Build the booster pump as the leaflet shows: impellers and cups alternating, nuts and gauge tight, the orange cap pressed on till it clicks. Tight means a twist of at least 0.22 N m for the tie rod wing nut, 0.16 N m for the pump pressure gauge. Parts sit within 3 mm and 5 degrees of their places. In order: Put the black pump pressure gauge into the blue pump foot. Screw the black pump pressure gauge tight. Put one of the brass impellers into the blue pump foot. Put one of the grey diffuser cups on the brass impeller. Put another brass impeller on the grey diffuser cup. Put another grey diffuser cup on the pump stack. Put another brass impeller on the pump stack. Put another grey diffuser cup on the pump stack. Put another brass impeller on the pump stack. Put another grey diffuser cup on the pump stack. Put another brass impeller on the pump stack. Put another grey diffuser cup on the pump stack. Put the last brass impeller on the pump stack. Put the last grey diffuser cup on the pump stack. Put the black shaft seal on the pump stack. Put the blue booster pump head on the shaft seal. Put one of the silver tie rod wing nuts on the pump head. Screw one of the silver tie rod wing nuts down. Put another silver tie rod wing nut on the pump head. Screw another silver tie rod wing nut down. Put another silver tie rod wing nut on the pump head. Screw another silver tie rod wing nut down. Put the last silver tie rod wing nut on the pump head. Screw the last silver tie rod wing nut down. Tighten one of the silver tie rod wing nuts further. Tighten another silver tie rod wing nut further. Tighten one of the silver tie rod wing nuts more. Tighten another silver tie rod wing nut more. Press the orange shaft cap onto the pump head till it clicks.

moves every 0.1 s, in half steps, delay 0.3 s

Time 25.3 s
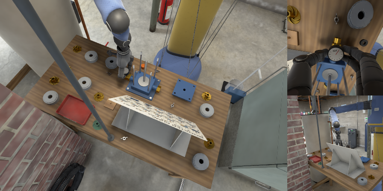C565 R484706380500600500535500594037t500469676i515530678m485529677e433567461

R500496506500596500500
R500496506502594501500e500518504
R500496506502594501500
R502496507499596502500
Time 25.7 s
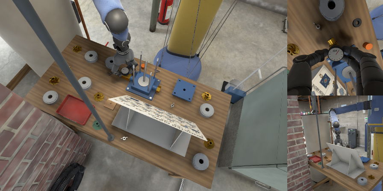C565 R483706381501600500589500546037t500470676i515530678m485529678e432571464

R502496507499594502500e500516506
R502496507500594500500
R502496507500594500500
R502494507502594501500e500514504
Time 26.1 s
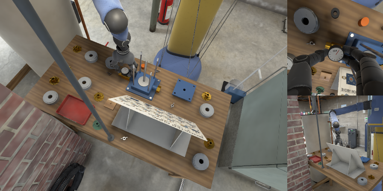C565 R483706381500600499594500467037t500470676i515530678m485529678e431576466

R502494505502594501500
R502496505500566500500
R502494505500526500500
hold
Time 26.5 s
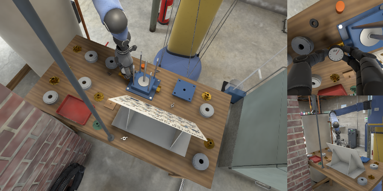C565 R483706381500600500556500417037t500470676i515530678m485529678e431578467

R503496503502500501500
hold
Rt500521493i500482495m500484496
R503494503t500510497i500492498m500493498
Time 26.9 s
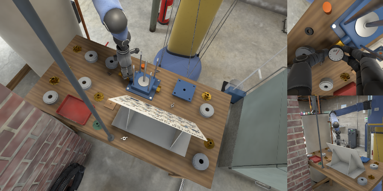C565 R483706381500600500537500407037t500470676i515530678m485530678e431580468

R503492503t500499500i500501500m500501500
R503492503500494500500t500498500i500502500m500502500
R504494501500488500500t500497500i500502500m500502500
R502494501500476500500t500497500i500503500m500503500
R502496501500460500500t500497500e500488494
R502498501500438500500m500502500
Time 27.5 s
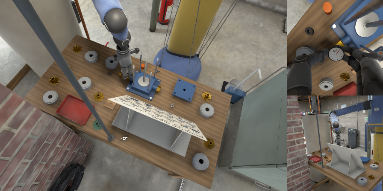C565 R483706382500600500539500408041t500468676i515533678m485532678e431580468

R502496501500418500500
R502496501500408500500t500499500m500501500
R502496501499406502500t500499500e501484492
R502496501499406502500t500499500
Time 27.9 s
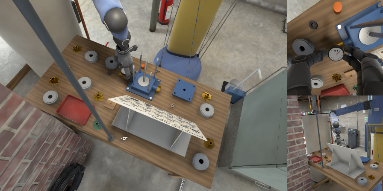C565 R483706382500600500565500424047t500465676i515535678m485535678e431577467

R503496499500406500500t500499500
R503496499500406500500e504488489
R502498501500406500500
R502496501500406500500
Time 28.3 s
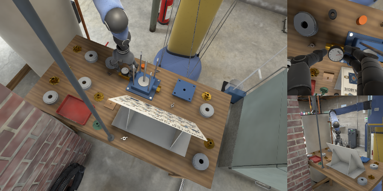C565 R483706381500600500599500485049t500464676i515536678m485535678e431574465

R504498501500406500500e505486487
R504496500500406500500
R504496501499406502500
R504496501499406502500e504486489
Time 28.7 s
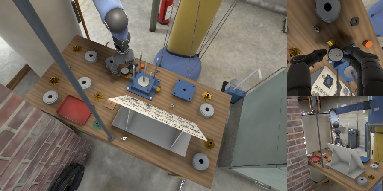C565 R483706381500600500584500555049t500463676i515536678m485535678e432571464

R504496501500406500500
R504496501500406500500e504484489
R503498503500406500500
R504496501500406500500e504482489
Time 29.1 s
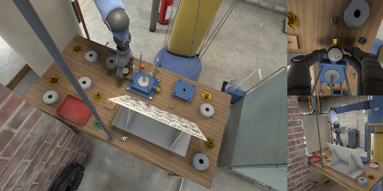C565 R484706381500600500527500596049t500463676i515536678m485535678e432567461

R504496501500406500500
R504496501500408500500
R504496501500408500500e504482489
R503496503500406500500
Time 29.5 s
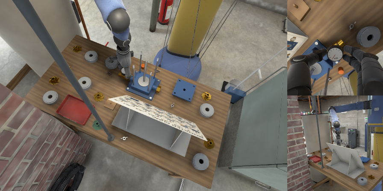C565 R484706381500600500456500590050t500463676i515536678m485535678e433563459

R503496503500404500500
R503494503500404500500e508478486
R503498503500404500500
R502498501500428500500
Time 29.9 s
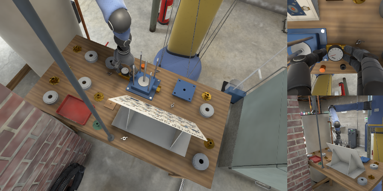C565 R484706381500600500408500538050t500463676i515536678m485535678e434559457

R501500503500470500500
R502494501500494500500
hold
Ri500499500m500499500
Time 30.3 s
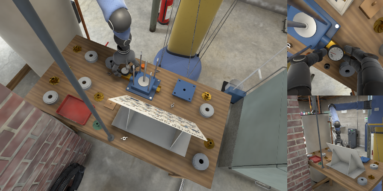C565 R484706382500600500404500473050t500463676i515536678m485535678e436554454

R504498501500504500500t500504500i500495500m500495500
R504500501500506500500
R504500501500518500500t500504500i500495500m500495500
R504498501500534500500t500504500i500499500m500495500
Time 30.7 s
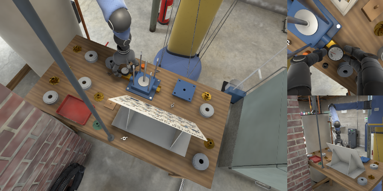C565 R484705381500600500405500470049t500463676i515536678m485535678e436554454

R504498501500556500500t500504500m500499500
R502498501500580500500t500505499i500494499m500495499
R502496501499592502500t500515495i500485496m500487496e498520506
R500496500499596502500t500526490i500478493m500479493
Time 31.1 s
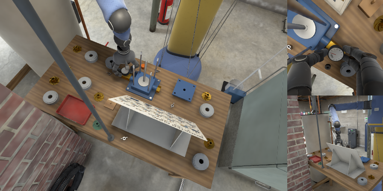C565 R484706381500600500401500485041t500468676i515532678m485531678e435555455

R501498498500596500500i500479493
R500496500500594500500e494522511
R500496500499594502500
R499496502499596502500t500524492i500480494m500482495
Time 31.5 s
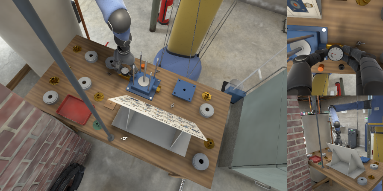C565 R484706381500600500413500549037t500469676i515530678m485529678e434559457

R497496501500596500500e495520513
R497496501500594500500i500481494
R497496501500594500500
R497496503499596502500e496516511
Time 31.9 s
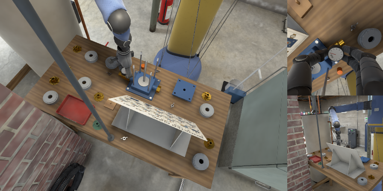C565 R484706381500600500476500597037t500469676i515530678m485528678e433565460

R497496503499596502500t500523492m500483495
R498496506500594500500t500522492
R498496506500596500500m500484495
R498496506502596501500i500482494e500518504
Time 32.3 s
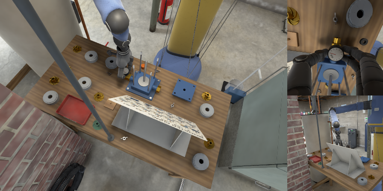C565 R484706380500600500539500592037t500469676i515530678m485528678e432568462

R498496506502596501500
R500496506499594502500
R499496508499594502500e500516506
R499496508500596500500e500514504
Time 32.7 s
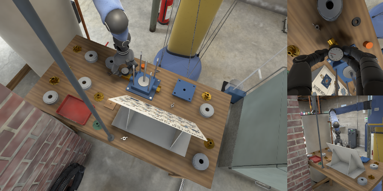C565 R483706381500600500590500543037t500469676i515530678m485529678e432572464

R502496507500596500500e500516506
R502496507500594500500t500523492i500480494m500482495
R502496507502594501500
R502496507502594501500e501516503
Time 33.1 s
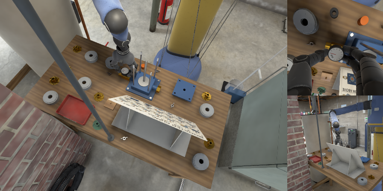C565 R483706381500600500596500472037t500470676i515530678m485529678e431575466

R502496505500576500500
R502496505500538500500
Rt500521492i500480494m500483495
R502496505502500501500
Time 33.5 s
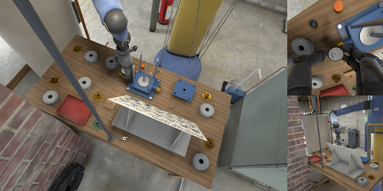C565 R483706381500600500547500412037t500470676i515531678m485529678e431580468

hold
hold
R503494503t500512497i500489498m500490498
R503492503t500501500i500499500m500499500
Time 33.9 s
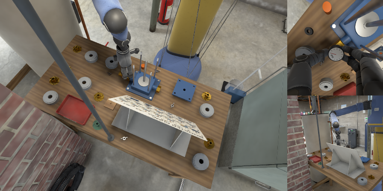C565 R483706381500600500537500407037t500470676i515531678m485529678e431580468

R503492503500494500500t500499500i500501500m500501500
R503494503500486500500t500498500i500502500m500502500
R501496503502470501500t500497499i500503499m500503499
R502496501502452501500t500496499i500503499m500503499
R502496501500432500500t500497500m500503500e500486496
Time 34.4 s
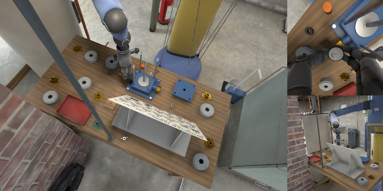C565 R483706381500600500539500408040t500469677i515532679m485531678e431580468

R502496501500414500500i500501500
R502496501500406500500
R503496499500406500500t500499500e501484492
R502496501500406500500
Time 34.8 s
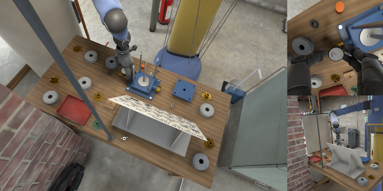C565 R483706382500600500568500427048t500465676i515536678m485534678e431578467

R502496501500406500500
R503498499500408500500
R504498500500406500500e501482492
R504496501500406500500
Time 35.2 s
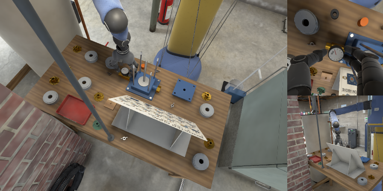C565 R483706381500600500600500491049t500464676i515536678m485535678e431574465

R504494501500406500500
R504498501500406500500e504488491
R503496499498406499500
R504496501498406499500e504484489
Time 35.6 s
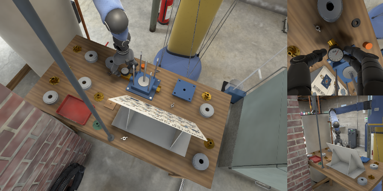C565 R483706381500600500581500559050t500463676i515536678m485535678e432571463

R504498501499406502500
R504496501499406502500
R503496503500406500500e504484491
R504496501500406500500
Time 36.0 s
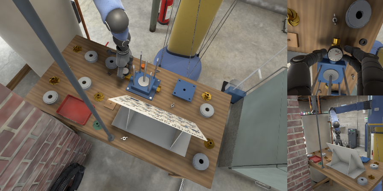C565 R484706381501600500521500598050t500463676i515536678m485535678e432567461

R504496501500406500500
R504496501500406500500e504480491
R504496501500406500500
R503496503500406500500
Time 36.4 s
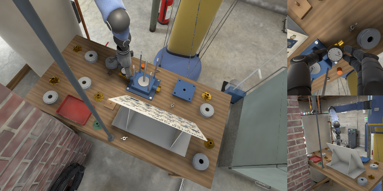C565 R484706381500600500451500587050t500463676i515536678m485535678e433563459

R503496503500406500500e507480488
R503498503500404500500
R504498501500408500500
R502498505500440500500
